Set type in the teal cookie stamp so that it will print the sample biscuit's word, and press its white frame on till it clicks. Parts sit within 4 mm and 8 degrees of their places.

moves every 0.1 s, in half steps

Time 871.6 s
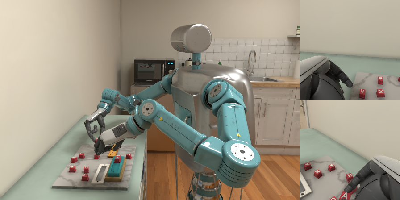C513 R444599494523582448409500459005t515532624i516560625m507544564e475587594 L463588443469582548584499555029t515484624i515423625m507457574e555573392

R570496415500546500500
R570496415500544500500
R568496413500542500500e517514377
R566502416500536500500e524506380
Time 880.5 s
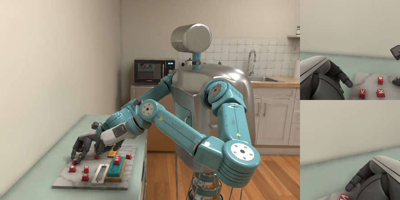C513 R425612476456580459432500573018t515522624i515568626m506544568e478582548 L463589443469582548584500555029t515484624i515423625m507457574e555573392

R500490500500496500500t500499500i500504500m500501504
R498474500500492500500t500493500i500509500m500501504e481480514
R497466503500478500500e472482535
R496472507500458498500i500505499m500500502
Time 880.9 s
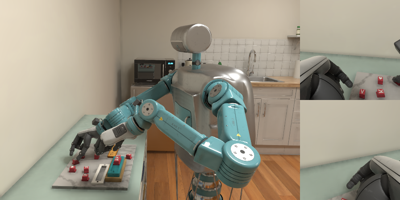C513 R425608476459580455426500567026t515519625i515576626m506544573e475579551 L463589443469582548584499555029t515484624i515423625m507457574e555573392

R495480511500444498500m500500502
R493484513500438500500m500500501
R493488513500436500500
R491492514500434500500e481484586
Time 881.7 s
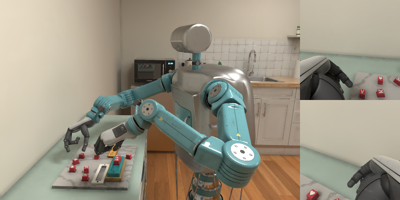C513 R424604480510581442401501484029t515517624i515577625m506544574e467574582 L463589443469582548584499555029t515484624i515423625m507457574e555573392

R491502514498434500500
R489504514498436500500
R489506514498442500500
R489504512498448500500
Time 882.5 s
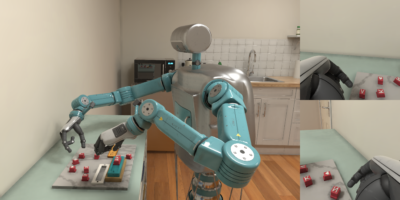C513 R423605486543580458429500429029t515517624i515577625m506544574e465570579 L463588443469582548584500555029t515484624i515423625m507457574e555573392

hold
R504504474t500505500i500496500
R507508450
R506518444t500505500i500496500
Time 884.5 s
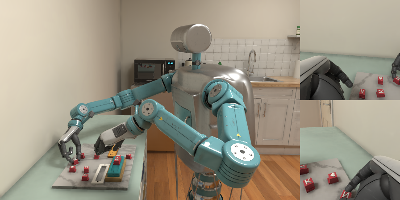C513 R424613475543580458429500429004t515534624i515562625m507544571e467573568 L463588443469582548584500555029t515484624i515423625m507457574e555573392

R500482498498502500500m500500497
R502448498498506500500m500500497
R520432494500514502500m500500497e483464539
R552442485502528500500e485470550
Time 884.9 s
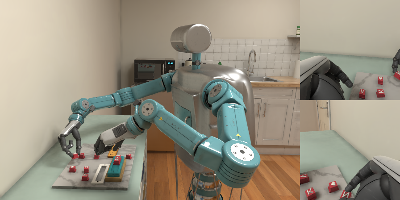C513 R426604474540580455426500433004t515534624i515562625m507544568e465569572 L463588443469582548584500555029t515484624i515423625m507457574e555573392

R577462476502538498500m500500497e493486543
R586480472500544498500e500504520
R588490470498548500500m500500497
R595496468498552500500
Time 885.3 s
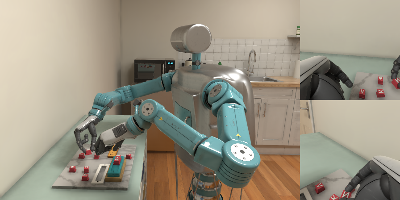C513 R442599468525581446409500458004t515534624i515562625m507544565e465569577 L463588443469582548584499555029t515484624i515423625m507457574e555573392

R605496462498558500500
R607500460500558500500m500501499
R603506461500550500500e533526397
R578520472500534500500e532520421
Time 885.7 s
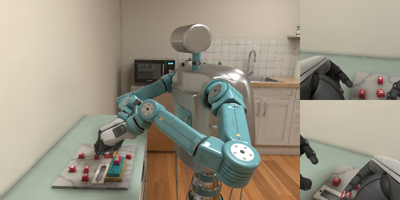C513 R463599461503580440400500496004t515534624i515562625m507545563e470576560 L463589443469582548584499555029t515484624i515423625m507457574e555573392

R542534485500518500500
R515532495
R504516499
hold
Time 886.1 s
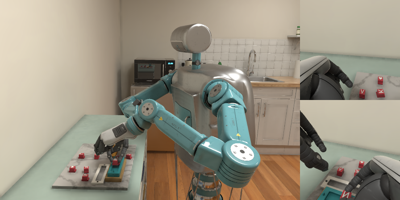C513 R468604459498580440400500504004t515534624i515562625m507545563e473580555 L463589443469582548584500555029t515484624i515423625m507457574e555573392

hold
R500502500
R502506502500502500500
R502508502
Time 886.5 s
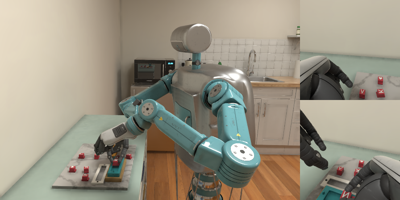C513 R468605459497580440400500504004t515534624i515562625m507545563e473580555 L463588443469582548584500555029t515484624i515423625m507457574e555573392

R502508502
R500510502
R500510502
hold
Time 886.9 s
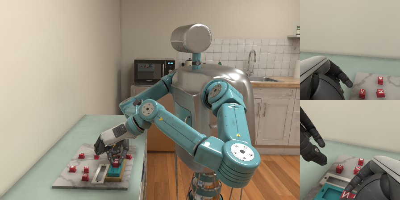C513 R468607459497580440400500505004t515534624i515562625m507545563e474581556 L463588443469582548584500555029t515484624i515423625m507457574e555573392

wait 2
Rt501505499i501495499
R500498500t499500500i500499500
Rt500499500i500501500
R500496500t500499500i500502500
Rt500498500i500502500
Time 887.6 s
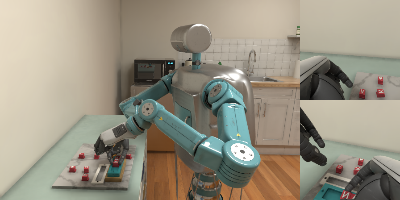C513 R468606459497580440400500505007t515532624i515564625m507545563e474581556 L463588443469582548584500555029t515484624i515423625m507457574e555573392

Rt500497500i500503500
Rt500496500i500503500
Rt500495500m500499505
Rt500496500m500498507
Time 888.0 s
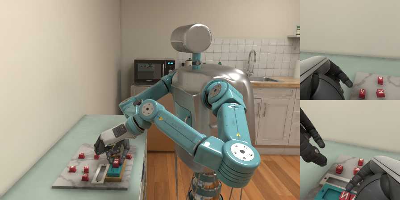C513 R468606459497580440400500505013t515528624i515567625m507544565e474581556 L463588443469582548584500555029t515484624i515423625m507457574e555573392

R499486504t500494500i500503500m500498508 L493504503498510500500
R497460512t500490500i500509500m500500503 L480510506493528496500
R493444533502500500500t500490500i500509500m500500502e479472522 L469512510487546495500
R488446563504498499500t500493500m499501504e471470547 L467512511483556494500
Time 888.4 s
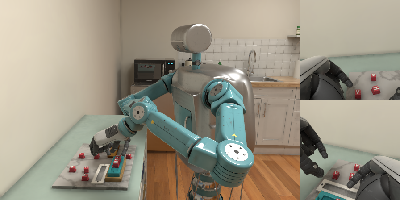C513 R467598464497580440400500504026t515518625i515576625m507543571e472578558 L459591445483586548594500534029t515484624i515423625m507457574e551573393

R485454585504498499500e471476567 L469512512480560496500
R484460591504498499500e477482575 L471512512480562498500
R486466581m500500501e485484570 L473512510480562500500
R490474563 L475510511481562502500
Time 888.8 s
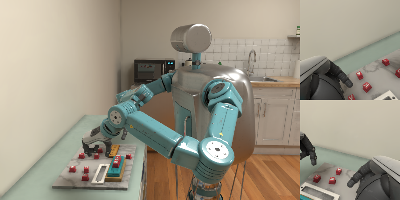C513 R465590482498581442400500503029t515516624i515577625m506544574e467574572 L454594447504592538599500490029t515484624i515423625m507457574e540573396

R493484541502500500500 L477510511481562504500
R496494520 L477512511480564508500
L479512510481564510500
L479512510481562510500
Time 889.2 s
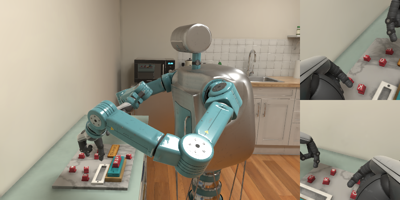C513 R464589485498582443400500503029t515516624i515577625m506543574e466573577 L450596448513597521585500447029t515484624i515423625m507457574e528573402

L479512512483562513500
L479512512484562515500
L479512512486562515500
L477514511488562518500
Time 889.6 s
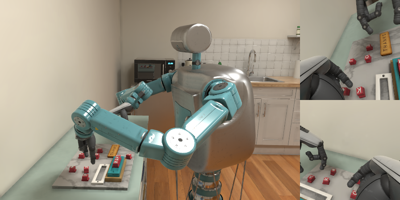C513 R464589485498582443400500503029t515516624i515577625m506543574e466573577 L445599450509599506553500415029t515484624i515423625m507457574e518571409

L475516511490558518500
L475516511493550515500
L482512508495536511500
L491506504
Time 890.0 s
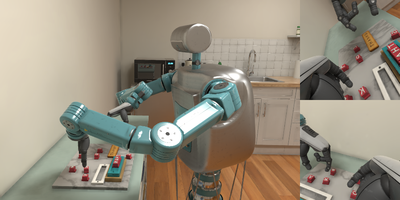C513 R464589485498582443400500503029t515516624i515577625m506543574e466573577 L440602452500600500524500403029t515484624i515423625m507457574e510569416

L498502502500504502500
hold
hold
L497522524t500497500i500503500
L496542544t500495500i500505500
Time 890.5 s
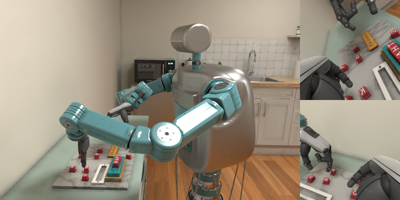C513 R464589485498582443400500503029t515516624i515577625m506543574e466573577 L440603454500600500523500403028t515483624i515423625m507457574e510570418

L497552540498500500500i500505500
L498544518t500496500i500505500
L499528504t500496500i500505500
L500510500i500505500
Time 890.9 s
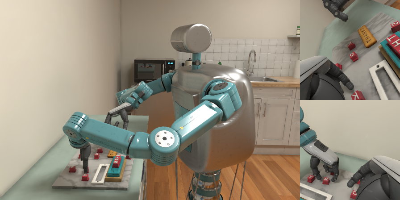C513 R464589485498582443400500503029t515516624i515577625m506543574e466573577 L440612459500600499523499403020t516478624i515430626m507457574e510574420

Lt500497500i500505500
Lt500497500i500505500
Lt500496500i500505500
Li500506500
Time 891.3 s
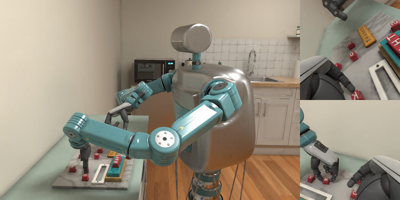C513 R464589485498582443400500503029t515516624i515577625m506543574e466573577 L440612459500600499523499403013t516474624i515435626m507457574e510574420

Lt499496500i500506500
Lt499496500i500506500
Lt500496500i501506500
Lt500499500i500502499
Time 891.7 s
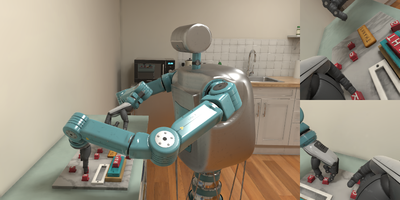C513 R464589485498582443400500503029t515516624i515577625m506543574e466573577 L440612459500600500523499403007t515471624i516441626m507457574e510574420

Lt501496499i501506498m500500499
Lt501491497i502510496m500500497
Lt501488497i502512496
Lt501488497i502511496m500500497
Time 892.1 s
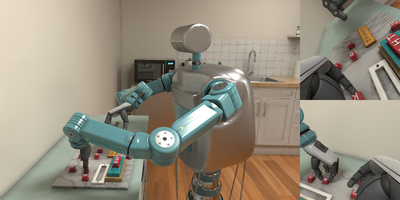C513 R464589485498582443400500503029t515516624i515577625m506543574e466573577 L440612459500600499523499403006t515471624i516442625m507457572e510574420

Lt501488497i502512496m500500497
L500486500m500500497
L500460500500496500500m500500497
L506442499500484500500
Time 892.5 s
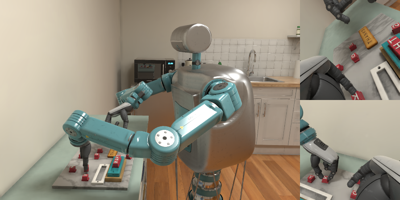C513 R464589485498582443400500503029t515516624i515577625m506543574e466573577 L440609459500600499524499403006t515470624i516443625m507456568e510573420

L515442497500466500500m500500497e527488459
L526456493500450500500
L537472490500442500500
L543484491502438500500i501511496m500500497
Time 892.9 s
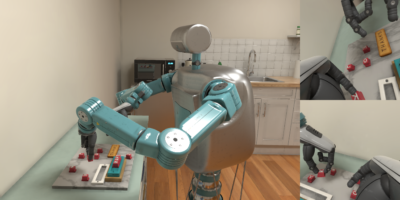C513 R464589485498582443400500503029t515516624i515577625m506543574e466573577 L445599458500600499554499416006t515470624i516443625m507456566e517572410

L545492491502438500500
L545496491502438498500
L543498491502438498500m500499499
L545498491500438498500
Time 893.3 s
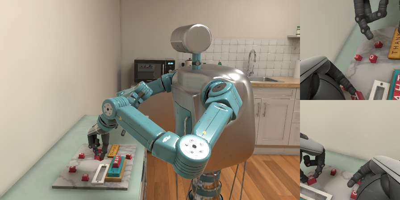C513 R464589485498582443400500503029t515516624i515577625m506543574e466573577 L454598456500600500585500448006t515471624i516443625m507456563e528574402

L547498492500438498500
L547504492500440500500
L547512490500444500500
L539522492500456498500
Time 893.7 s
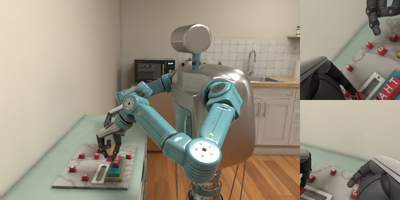C513 R464589485498582443400500503029t515516624i515577625m506543574e466573577 L464599454500600500599500488006t515471624i516443625m507455563e534575400

L524532495500474498500
L509528498
L502516500
L500504500500500500500
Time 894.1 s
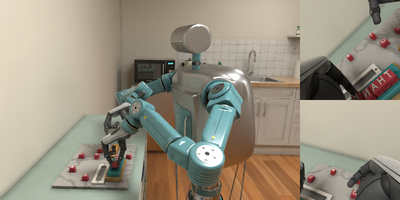C513 R464589485498582443400500503029t515516624i515577625m506543574e466573577 L467604453500600500600500500006t515471624i516443625m507455563e537577400

hold
L500500500
hold
L502502502
L502504502500498500500
L500506500
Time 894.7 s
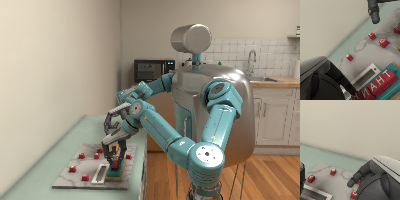C513 R464589485498582443400500503029t515516624i515577625m506543574e466573577 L467604453500600500600500500006t515471624i516443625m507455563e537578400

L500508500
L500510500
L500510502
hold
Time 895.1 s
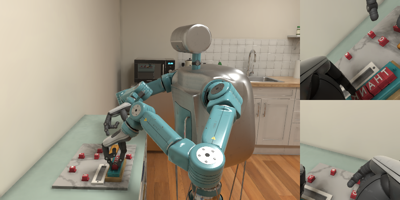C513 R464589485498582443400500503029t515516624i515577625m506543574e466573577 L467606453500600500600500501006t515470624i516443625m507455563e537579400

hold
hold
L500498500t501494498i501505498
Lt501500500i500501500
L500496500t500501500i500499500
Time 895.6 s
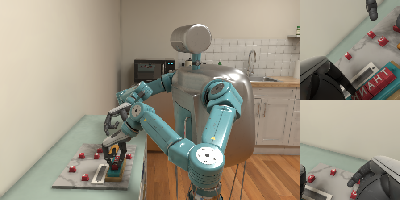C513 R464589485498582443400500503029t515516624i515577625m506543574e466573577 L467606454500600500600500501008t516471624i516441626m507455563e537579400

Lt500502500i500499500
Lt500502500i500498500
Lt500503500i500497500
Lt500505500i500491500m500501504
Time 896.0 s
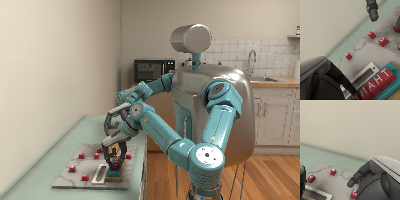C513 R464589485498582443400500503029t515516624i515577625m506543574e466573577 L467606454500600500600500501012t515474624i516439626m507455563e537579400

Lt500503500
Lt499500500i499494500m499501508
Lt500498500
R499500512 L506492510506504499500t500503500i500495500m500500503
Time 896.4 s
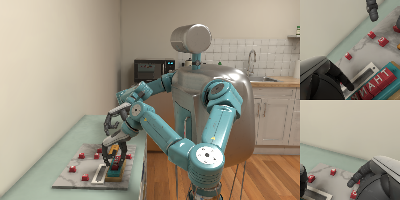C513 R464589486498582443400500503029t515516624i515577625m506543574e466573577 L467605454500600500600500500016t515475624i515431626m506457571e537579400

R501500535 L518478529516510500500t500508500i500491500m500500502
R502500558 L529470545531518499500m500500502
R503498570e505496573 L535474553544524497500m500500503
R501500568e507492571 L537488557550528495500
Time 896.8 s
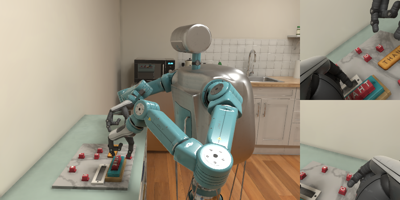C513 R464588498498582442400500503029t515516624i515577625m506543574e467573588 L473600464503597524599500486028t515483624i515423626m506457573e541578398

R502500556 L536508559551528491500
R500502537 L533522554545524489500
R500500516 L527526545533518491500
L520522531520510494500
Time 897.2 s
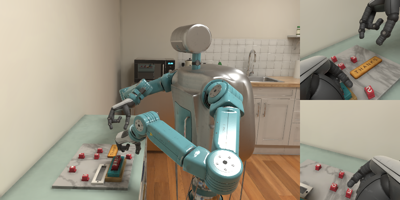C513 R465588504498582442400500503029t515516624i515577625m506543574e468573597 L480604476515586548596500471029t515483624i515423626m506457574e548582398

L509510516509504498500
hold
L500500500
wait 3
L489506522t500494500i500505500
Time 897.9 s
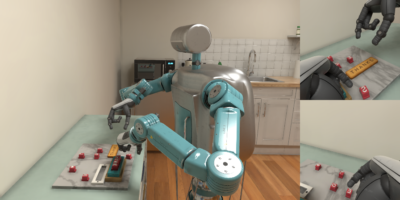C513 R465588504498582443400500503029t515516624i515577625m506543574e468573596 L481605477516585550595500470029t515483624i515423626m506457574e549583398

L480512543502500500500
L478522546i500506500
L482532535t500496500i500506500
R500500500 L491532521t500496500i500506500
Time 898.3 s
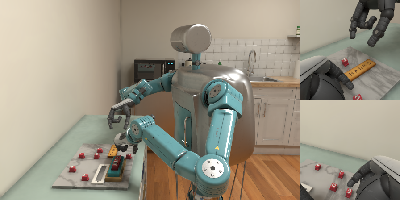C513 R465588504498582443400500503029t515516624i515577625m506543574e468573596 L477609485516585551595500470020t515478624i515429626m506457574e543589404

L496528507i500506500
L500516502t500496500i500506500
Lt500496500i500506500
Lt500496500i500506500
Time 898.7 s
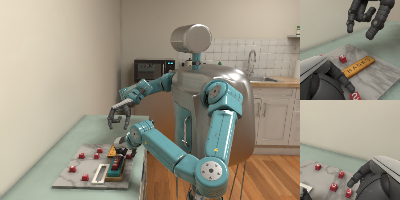C513 R465588504498582443400500503029t515516624i515577625m506543574e468573596 L477613486516585551595500470012t515473624i515436626m506457574e543591405

Lt500496500i501507500
Lt500496500i501507500
Lt500498500
Lt500496499i500505498
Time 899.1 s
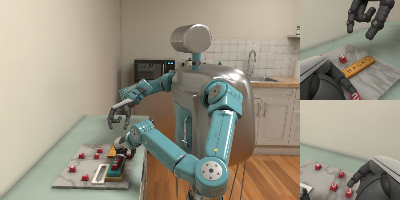C513 R465588504498582443400500503029t515516624i515577625m506543574e468573596 L477613486516585551595500470007t515471625i516441627m506457574e543591405

L500502500t500491497i501509496m500500497
Lt501487496i502512495
Li502511496m500500497
Lt501487497i502512496m500500497
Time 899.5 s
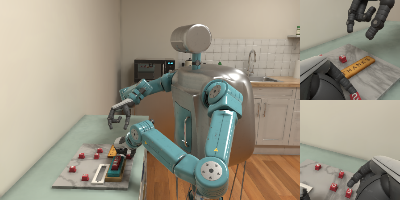C513 R465588504498582443400500503029t515516624i515577625m506543574e468573596 L477613486516585551595500470006t515470624i516442625m506457571e543591405

Lm500500497
Lm500500497
L500484500
L500456498m500500497
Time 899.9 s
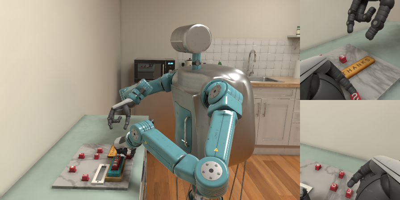C513 R465588504498582443400500503029t515516624i515577625m506543574e468573596 L477612486516585551595500470006t515470624i516442626m507456568e543591405

L496438483500496500500
L489436457500490500500
L484452431500484500500m500500497
L480474414500478500500
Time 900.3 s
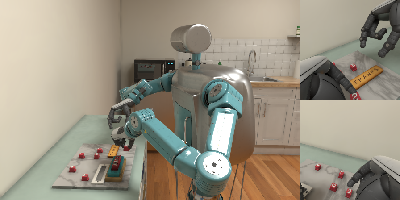C513 R464588504498582443400500503029t515516624i515577625m506543574e468573596 L475600478512585552597500476006t515470624i516442626m507456565e543584401

L478492405500476500500
L477496401500476500500m500499499
L478498405500480500500
L479500411500482500500
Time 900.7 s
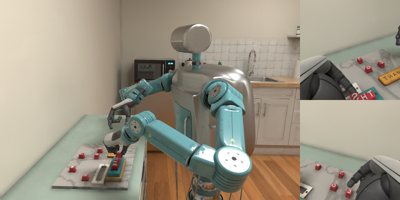C513 R465588504498582443400500503029t515516624i515577625m506543574e468573596 L470598458504585553600500493006t515470624i516442626m507455563e553578395

L482508431500486500500
L489518457
L495520478
hold
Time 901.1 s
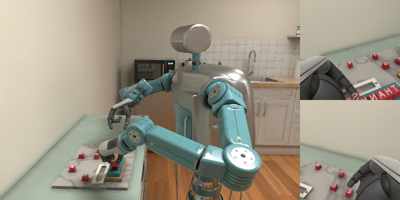C513 R465588504498582443400500503029t515516624i515577625m506543574e468573596 L467601448501584554600500499006t515470624i516442626m507455563e557576393

L500502498498498500500
hold
hold
L500508502500502500500
